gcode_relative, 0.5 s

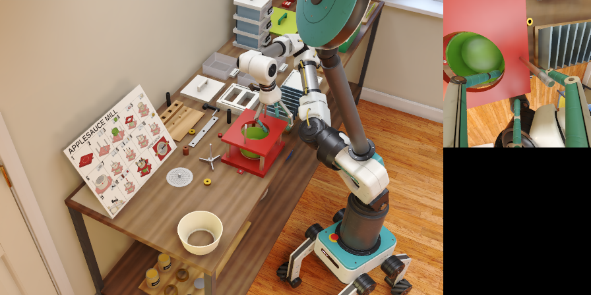R 236 -345 906, -26 5 -97, -95 15 26, 86, tips 0 -50 199, 43 24 199, -42 24 199. Base. Camera 1173 737 2119, -39 -61 -69, -85 53 0

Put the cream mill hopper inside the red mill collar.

G91 G1 X0.7 Y-0.1 Z68.7 A-0.4 B-0.9 C0.0 S86.7
